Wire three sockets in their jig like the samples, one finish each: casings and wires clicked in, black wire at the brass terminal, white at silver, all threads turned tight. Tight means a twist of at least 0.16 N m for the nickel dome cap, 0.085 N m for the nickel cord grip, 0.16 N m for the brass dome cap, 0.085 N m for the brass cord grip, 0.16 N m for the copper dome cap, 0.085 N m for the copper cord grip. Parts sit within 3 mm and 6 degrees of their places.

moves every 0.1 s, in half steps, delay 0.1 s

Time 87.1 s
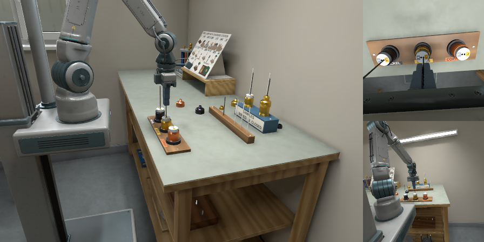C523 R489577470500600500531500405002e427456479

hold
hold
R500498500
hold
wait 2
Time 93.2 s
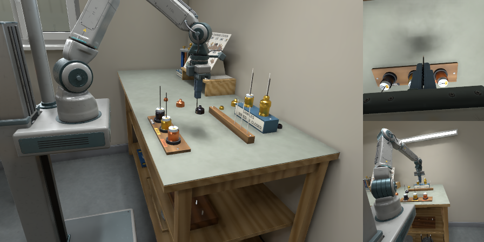C523 R520569468501600501531500405002e444464486

R418488404
R434502424
R455516449
R477516474
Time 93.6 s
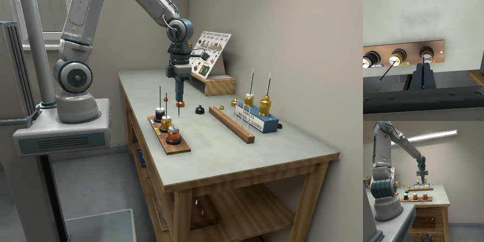C523 R500567448500600501531501405002e433457475

hold
hold
R502500501
hold
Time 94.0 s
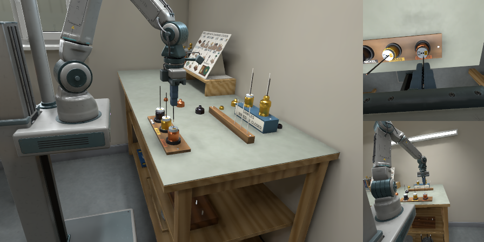C523 R497569445500600500531500405002e433457473

hold
R500516500
R500532500
R500538500e526512516
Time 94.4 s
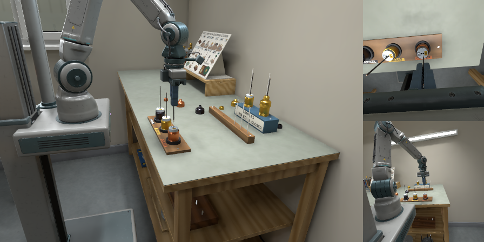C523 R497569445500600500531500405002e434457474

R500530500e521510516
R497516501
hold
hold
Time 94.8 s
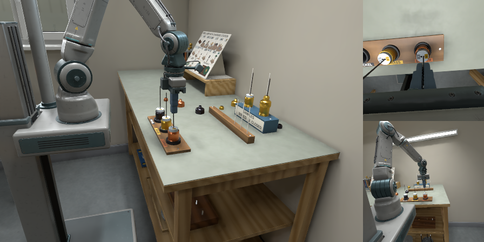C523 R497576445500600500531500405002e438459476

hold
R502506501
R502512501
R500516500
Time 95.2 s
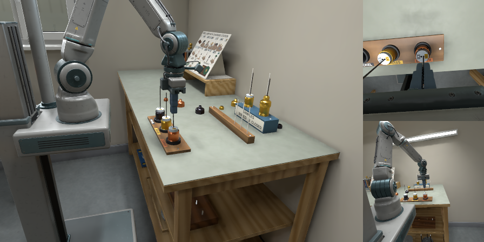C523 R497576445500600500531500405002e438459476

R500514500
R500514500
hold
hold
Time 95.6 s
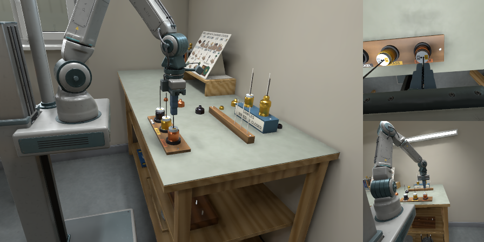C523 R497577445500600500531500405002e440460477

R500508500
R500502500498500499524
hold
R499500502
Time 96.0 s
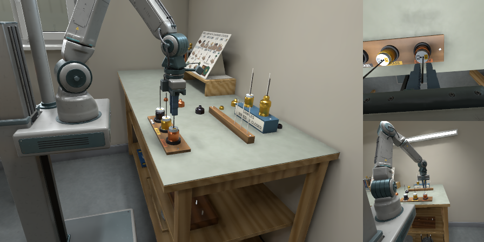C523 R497577444500600500531500405024e439460477

hold
hold
hold
R523486508
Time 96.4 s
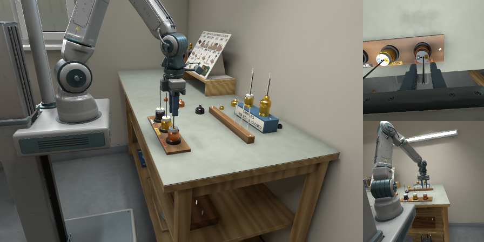C523 R497577445500600500531500405026e439460477

R546474516
R562472520
R566480517502500501500
R560488511
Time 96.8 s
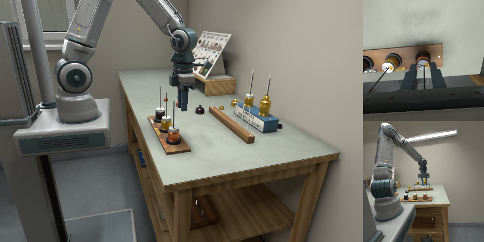C523 R506573447500600499531500405026e442461479

R555494511
R572492514
R597490518e562542524
R618490522e575554524
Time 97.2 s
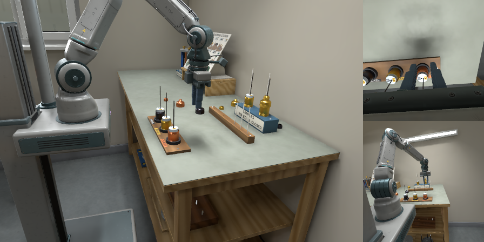C523 R517571449500600500531500405026e450466481

R626490524e582562517
R628488523e583566506
R629488521e582574499
R629488521e583582490
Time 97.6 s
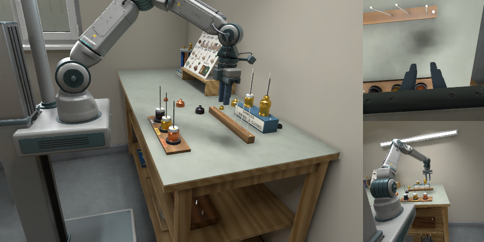C523 R546568453499600500531500405026e467478484

R622492522e581588480
R594508516e566578479
R561524510
R529522504
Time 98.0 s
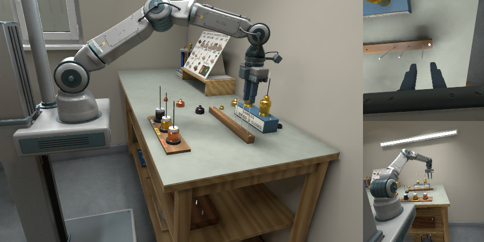C523 R567569457499600500532500405026e483495480

hold
hold
hold
hold
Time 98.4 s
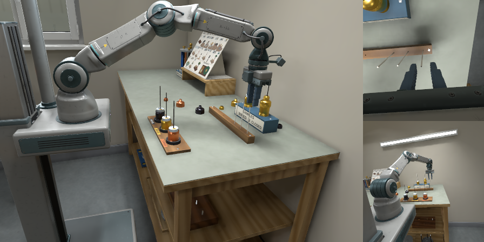C523 R570571457500600500532500405026e486499479

R497520501
R497536501
R497538501
R500522500
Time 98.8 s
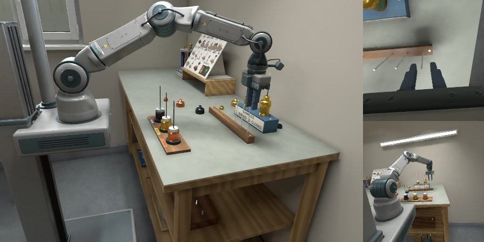C523 R569575457500600500532500405026e486500480

hold
hold
R500500500501500498474
hold
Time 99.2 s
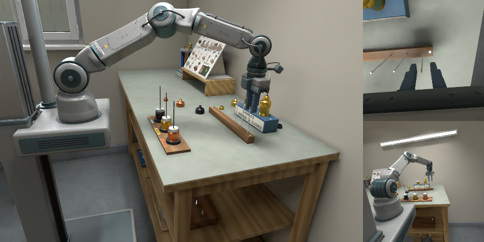C523 R569577457500600500532500405026e486500480

hold
hold
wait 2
R498482499
R498464499
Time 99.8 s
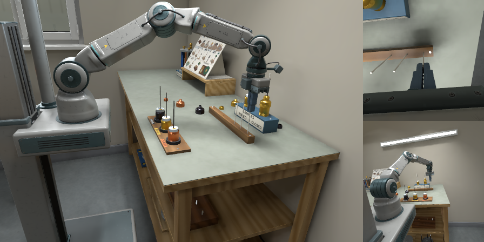C523 R569577457501600501532500405002e486500480

R498454499
R500458500
R500456500
R496452498
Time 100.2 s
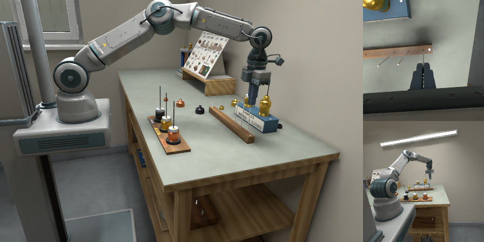C523 R569570457501600501532500405002e484497479

R477454497
R456466493
R443476492e455450521
R436486493499500502500e452450522
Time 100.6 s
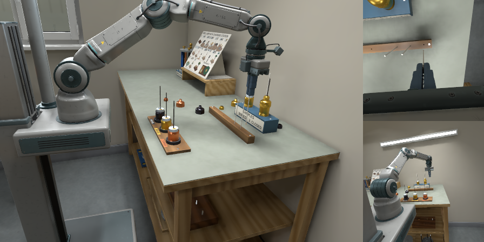C523 R565561456501600501532500405002e480491479

R415490489e433436519
R388486485e412418512
R367482481e394412503
R363480481e388416493
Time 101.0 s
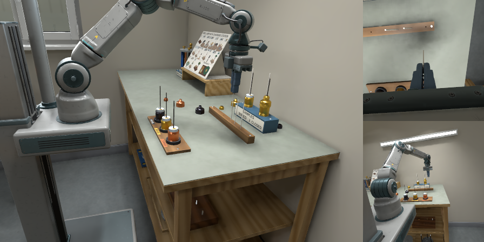C523 R548558455501600501531500405002e467478483

R361482480e383424481
R362482478
R363484477
R372488472
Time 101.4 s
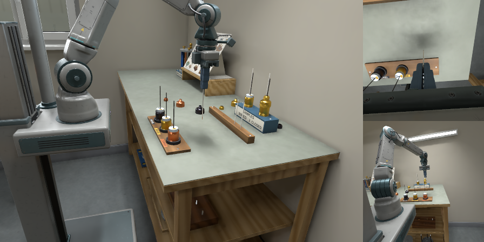C523 R520555452501600501531500405002e443462480

R399498469
R428506469
R465508481
R489504492
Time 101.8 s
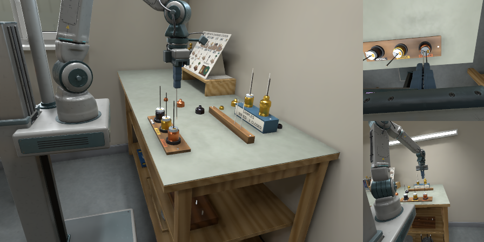C523 R500554448501600501531501405002e423454469

R499500497498500499500
hold
R500498500
hold
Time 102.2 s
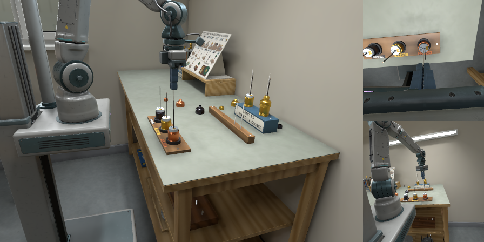C523 R497554446501600500531500405002e422454467

R502506501
R500520500
R499528502
R499528502
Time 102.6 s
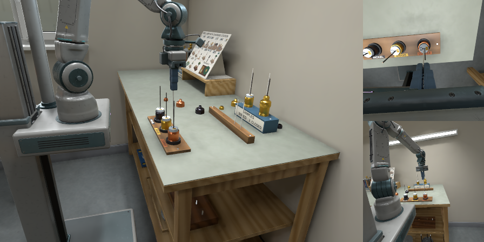C523 R497556446500600500531500405002e423454468

R500522500
R500520500
R502516501
R500508500
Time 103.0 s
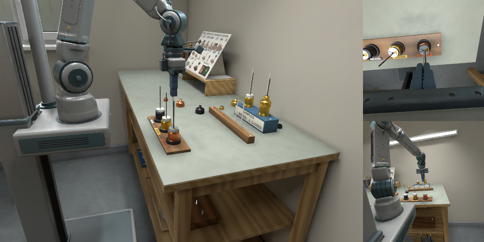C523 R497560446501600500531500405002e426455470

R500502500
hold
hold
R500506500
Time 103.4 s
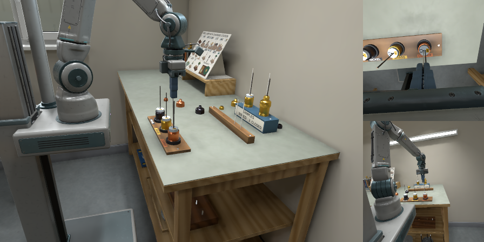C523 R497562446501600500531500405002e427455471

R500512500
R500516500
R500514500
hold
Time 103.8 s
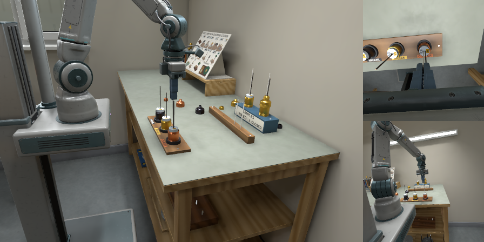C523 R497564446500600500531500405002e428455471

hold
R500506500
R500502500500500500524
R500500500
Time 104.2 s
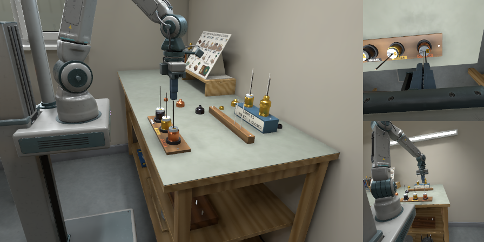C523 R497564446500600500531500405002e428455472

hold
hold
hold
hold
R500474500
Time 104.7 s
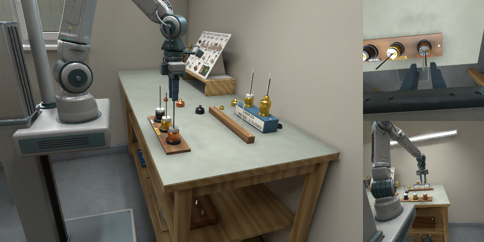C523 R497564446500600500531500405026e428455471

R504452502
R521454507
R542476515e528510528
R557496521
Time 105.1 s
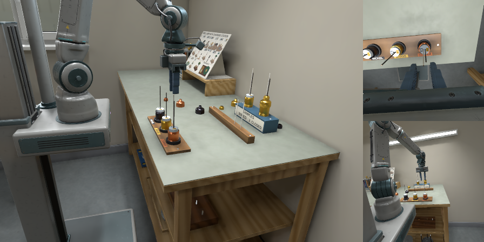C523 R498557446501600500531500405026e425454469

R562506524
R582512530
R608518540
R626524549
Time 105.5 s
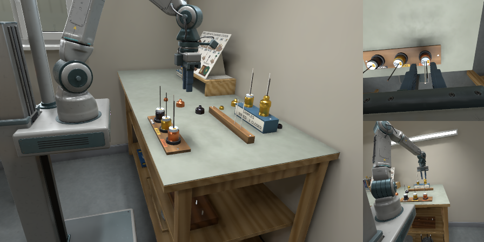C523 R511557451500600500531500405026e437459478

R628524548
R628522548e604576535
R631522547e601584527
R630522549e599588514
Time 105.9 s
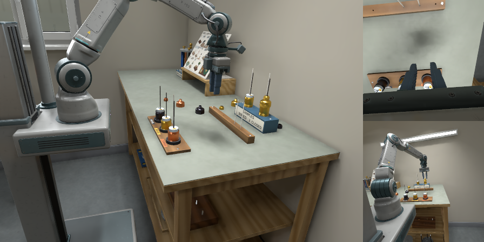C523 R537561460500600500531500405026e459472486

R623524545e594592503
R595532535e574580497
R563540522501500498500e551562498
R530528512
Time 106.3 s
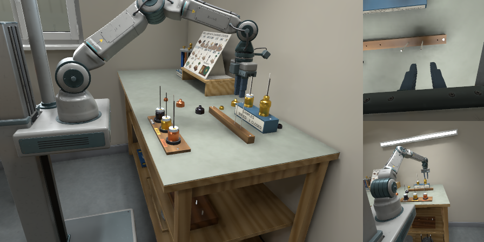C523 R562567468499600500532500405026e477491488

hold
hold
hold
hold
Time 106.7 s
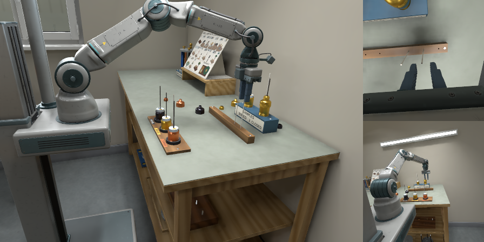C523 R565571469500600500532500405026e481495487

R501520498
R501536498
R501538498
R500522500
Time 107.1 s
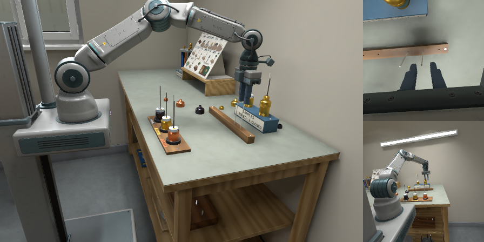C523 R565574469500600500532500405026e481496488

hold
hold
hold
R500500500500500500474
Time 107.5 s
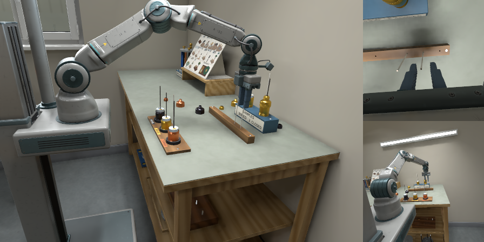C523 R565577469500600500532500405026e482497488

hold
hold
hold
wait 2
R500482500
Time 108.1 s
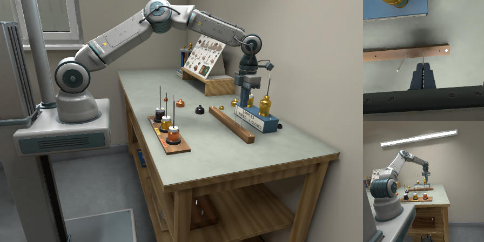C523 R565577469500600500532500405002e482497488

R500464500
R500456500
R500458500
R501456498
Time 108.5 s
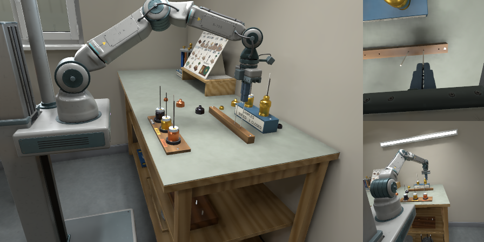C523 R565571469500600500532500405002e481495487

R496450498
R478456499
R458464502
R448478504
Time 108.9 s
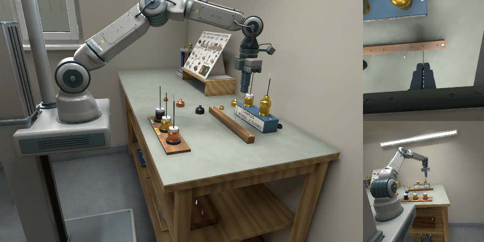C523 R564563469500600500532500405002e478491486

R446488503e457460518
R430492503e444452520
R406488506
R385484507
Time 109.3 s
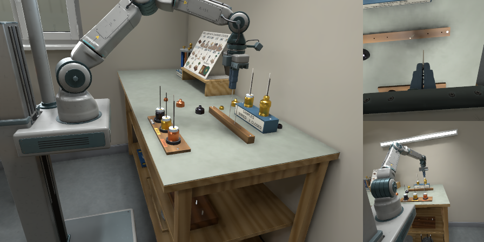C523 R553559470500600500532500405002e468481490

R376484504
R375484506
R372484506
R372484506
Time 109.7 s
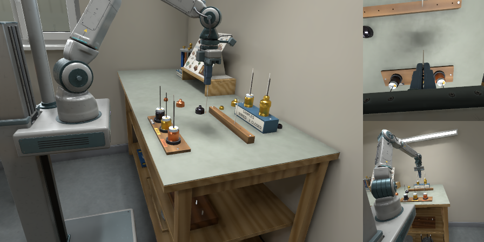C523 R525556472501600500532500405002e447466489

R375484506e387448440
R377486500
R385490495
R409498483
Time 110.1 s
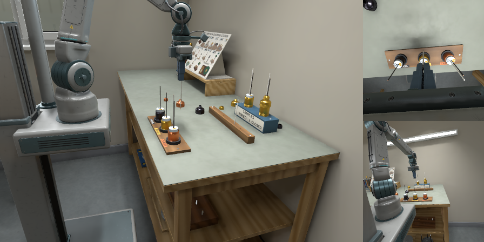C523 R503553474501600500532500405002e424455477

R440506477
R470508484
hold
hold
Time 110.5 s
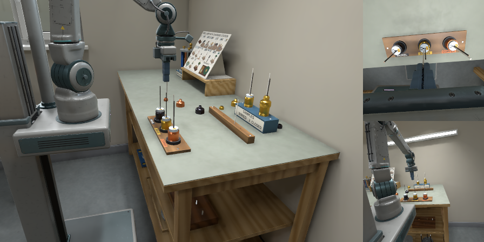C523 R489554471500600501531501405002e412452460

hold
hold
R498512499
R498524499
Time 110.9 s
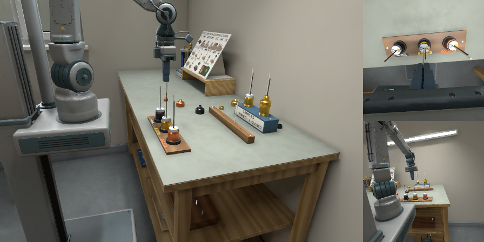C523 R489554471500600500531500405002e412452461

R499530502
R500526500
R498522499
R500518500
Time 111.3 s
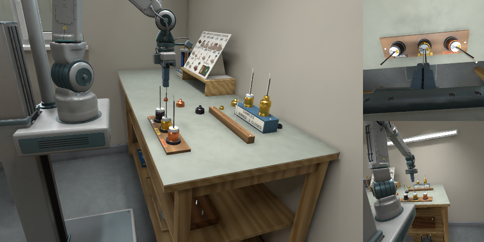C523 R489559471500600500531500405002e415453464

R500512500
hold
hold
R500500500
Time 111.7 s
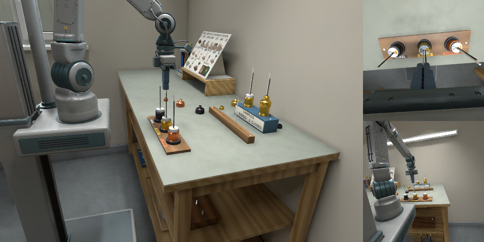C523 R488562471500600500531500405002e416453466

hold
R500504500
R500508500
R500512500
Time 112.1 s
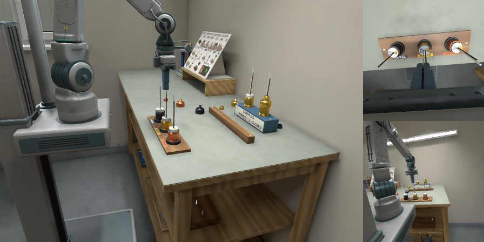C523 R488562471500600500531500405002e416453467

R500516500
R500512500
R500512500
hold
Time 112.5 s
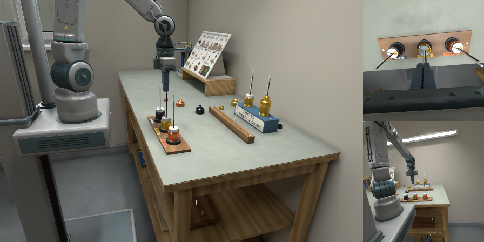C523 R489563471501600500531500405002e417453468

hold
R500506500
R500502500500500500524
R500500500
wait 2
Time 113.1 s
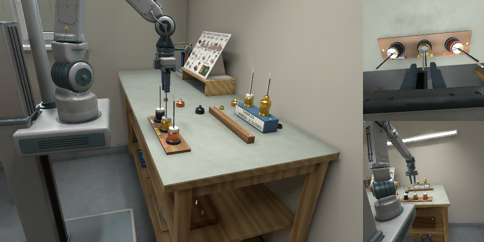C523 R489564471500600500531500405026e417453468

hold
hold
R500474500
R503452499
R521454502
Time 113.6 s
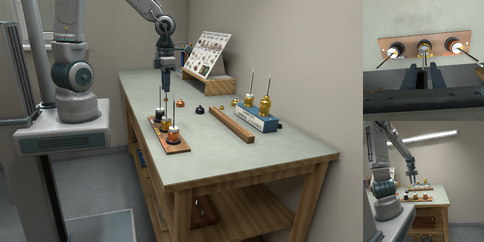C523 R489562471500600500531500405026e416453467

R544474507
R560496514499500502500
R568506513
R590514514e582534601
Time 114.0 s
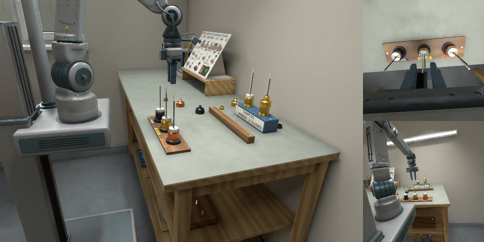C523 R496556472500600500531500405026e419453471

R617520519
R634524524
R638524522
R639522520
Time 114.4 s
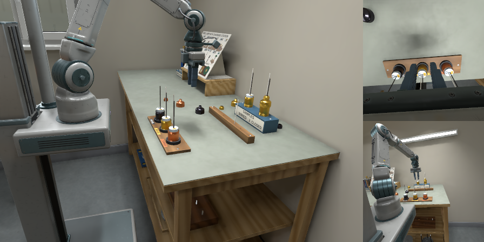C523 R518559475500600500531500405026e439463489

R640522523
R639522524e612590519
R632524521
R602534516
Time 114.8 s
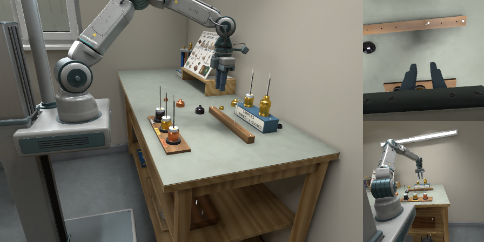C523 R546564479499600500532500405026e463479495

R568540509
R531526505
R510508503
hold
